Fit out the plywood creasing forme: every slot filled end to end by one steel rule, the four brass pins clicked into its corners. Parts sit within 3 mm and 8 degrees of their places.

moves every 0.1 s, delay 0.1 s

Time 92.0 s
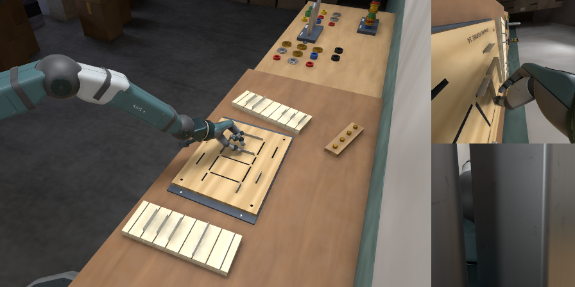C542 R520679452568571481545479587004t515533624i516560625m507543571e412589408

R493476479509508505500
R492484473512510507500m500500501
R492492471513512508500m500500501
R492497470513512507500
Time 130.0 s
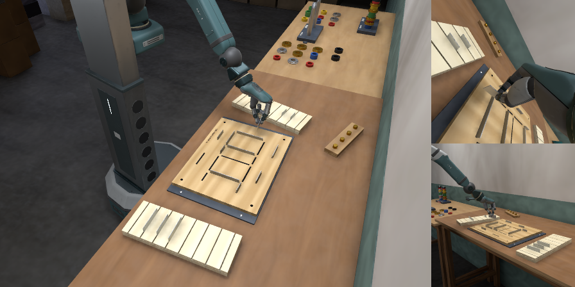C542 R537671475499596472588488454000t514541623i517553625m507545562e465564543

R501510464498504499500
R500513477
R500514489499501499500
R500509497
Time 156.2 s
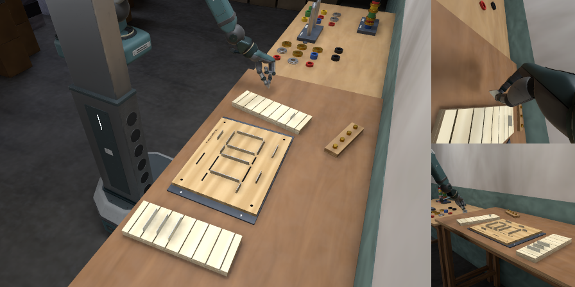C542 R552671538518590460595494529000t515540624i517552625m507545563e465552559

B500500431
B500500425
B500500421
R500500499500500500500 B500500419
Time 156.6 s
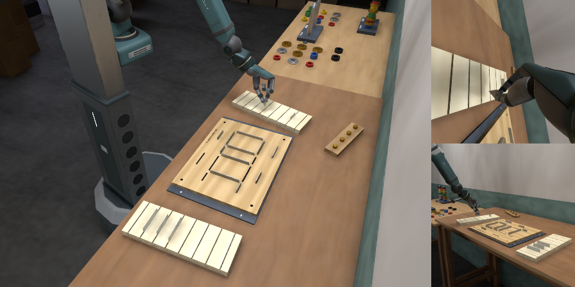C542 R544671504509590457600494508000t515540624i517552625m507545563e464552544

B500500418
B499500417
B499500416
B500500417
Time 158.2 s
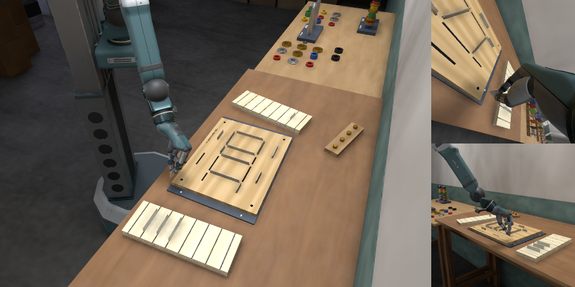C542 R467671416477590463579494438000t516540624i517552625m507545563e434552498

hold
hold
R501500500
R507500502499499500500
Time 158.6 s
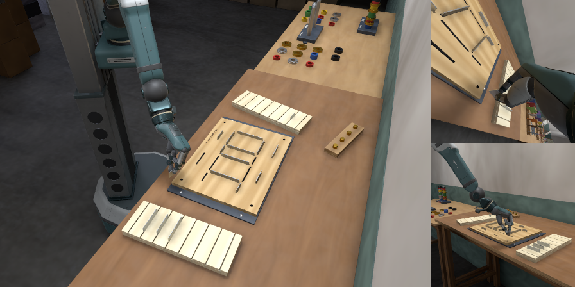C542 R467671416477590463578494438000t516540624i517552625m507545563e434552498

R514500505498497499500
R523500508497496499500
R529500510497495498500
R534502512497494498500
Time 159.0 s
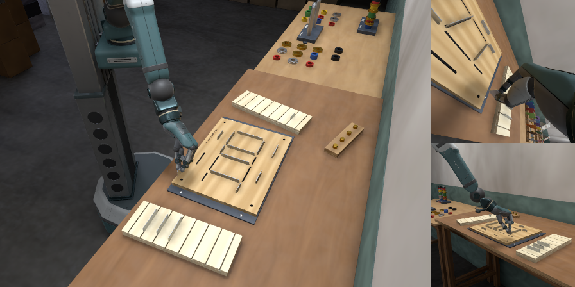C542 R473671418480589460581492441000t516540624i517552625m507545563e436553499

R536505512496494498500
R531510510496495498500
R523514508498496498500
R513515505499498499500
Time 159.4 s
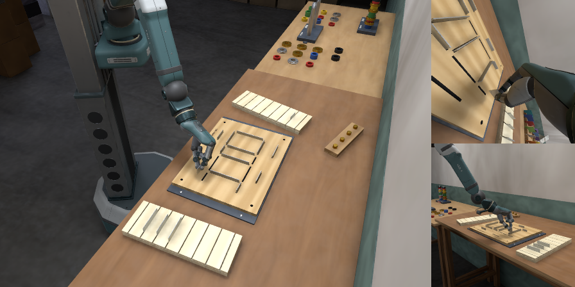C542 R488674422487587453585486450000t516540624i517552625m507545563e443556500

R506514502
R502509501
hold
R500500501
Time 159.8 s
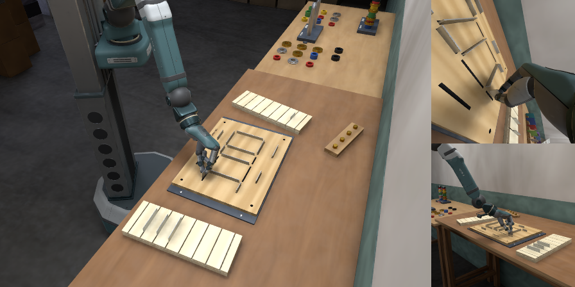C542 R490679423488587453586485451000t516540624i517552625m507545563e446560498

hold
hold
R500500501498499500500
R499500501497499500500
R499500501497499500500
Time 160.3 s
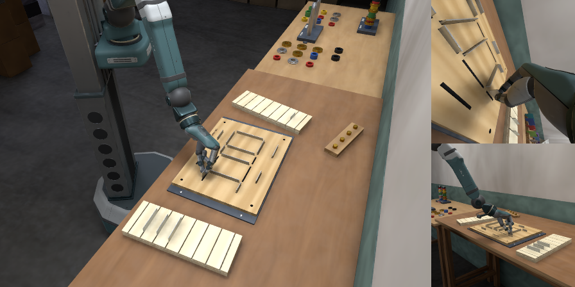C542 R490679423488586451586484452000t516540624i517552625m507545563e446560498

R499501501497499500500
R500502501
R500503501
R500503500
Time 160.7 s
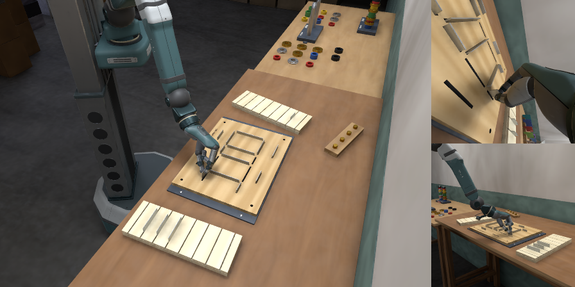C542 R490679423489585448587483453000t516540624i517552625m507545563e446561498

R500504500
R500503500
R501502501
R500502501
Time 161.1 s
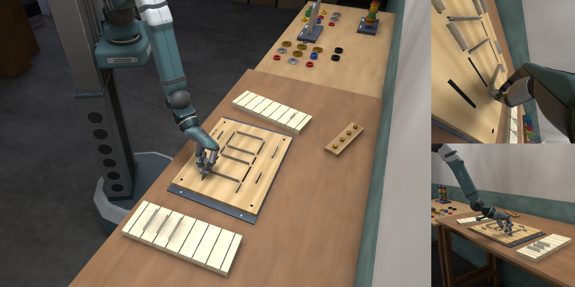C542 R490681423489585448587483453000t516540624i517552625m507545563e446562497

R500503501
R500504500
R500504499
R500503500
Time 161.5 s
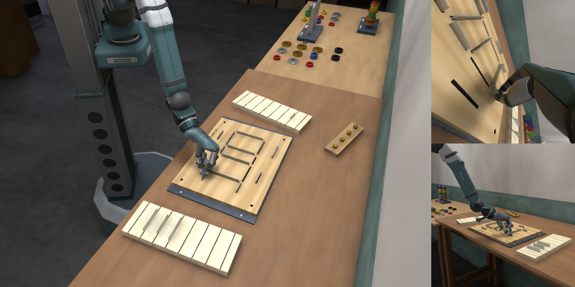C542 R490682423489585448587483453000t516540624i517552625m507545563e447563497

Rt503509497
hold
R500500500
Rt502507498i501492497
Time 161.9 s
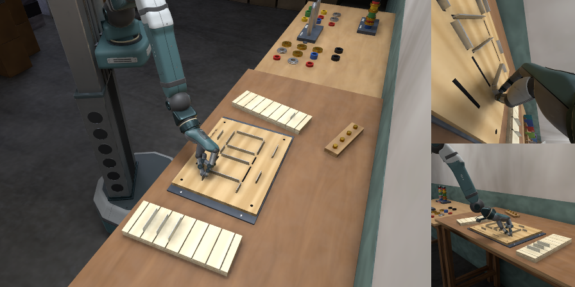C542 R490683423489585448587483453000t516540624i517552625m507545563e447563496

R500499500t501502499i500497499
Rt500499500i500501500
R500499500t500497500i500503500
Rt501496500i500505500
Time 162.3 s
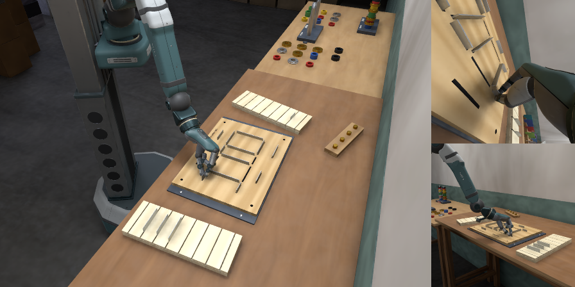C542 R490682423489585448587483453000t515538624i517552625m507545563e447563496

hold
Rt500498500i499505500m500500502
Rt499499500m500497504
Rm500497504
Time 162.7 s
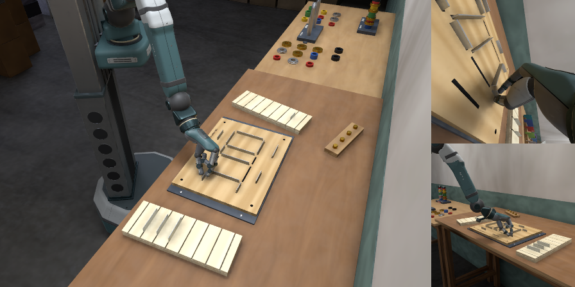C542 R490682423489585448587483453001t516535624i517557625m507545563e447563497

R500498500t499499500i499502500m500498504
R500489500m500501506
R498479497t500499501
R491475486501503501500
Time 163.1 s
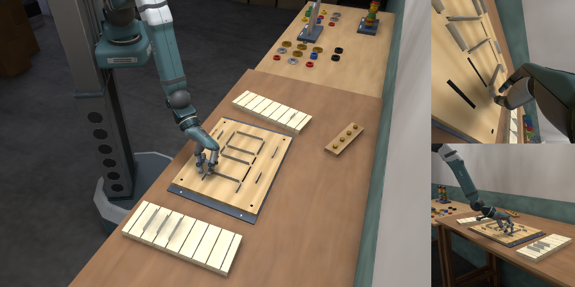C542 R490679423489585448587483453002t515534624i516560625m507543570e446562497

R484477472502505501500t500499500m499500502
R479485461502506502500m499500502
R475493455502507502500
R472498452503507502500
